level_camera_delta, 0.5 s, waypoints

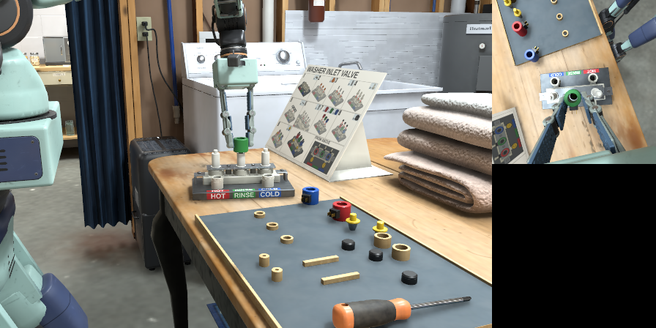R -16 229 1126, 7 97 -23, -96 0 -27, 34. Camera 1112, 0 25 97, 100 0 0

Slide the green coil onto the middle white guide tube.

R500510500500500500496
